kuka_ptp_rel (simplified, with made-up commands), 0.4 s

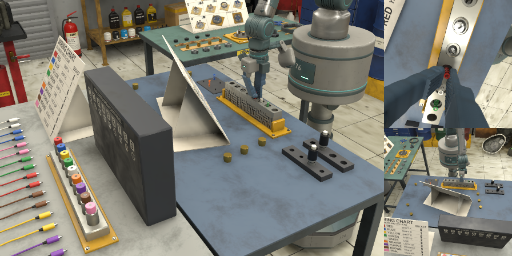R joints -17 41 110 1 31 -74, 511 153 94, -4 0 -100, -100 0 4, 8. Torso joints 305. Base. Camera 1344 1219 726, -40 -77 -50, -88 48 -2

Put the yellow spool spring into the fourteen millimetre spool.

GRIP(22.2)
